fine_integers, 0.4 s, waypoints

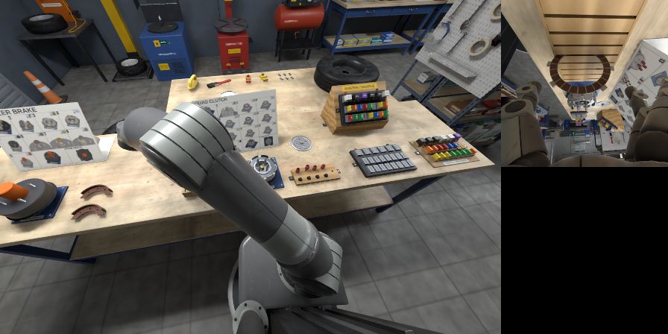R 450 348 138, 14 -54 -83, 99 12 8, 150, tips 0 -88 176, 30 125 157, 0 85 178, -30 124 157. Camera 12 154 745, 58 -2 -82, -4 -100 0
44990,34772,13811,17544,19401,-4435,15005,0,-8807,17589,3034,12479,15684,0,8528,17834,-3034,12433,15715

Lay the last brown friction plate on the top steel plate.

44586,35011,8419,17427,19009,-4166,15044,0,-8765,17618,3034,12500,15723,0,8566,17822,-3034,12442,15706
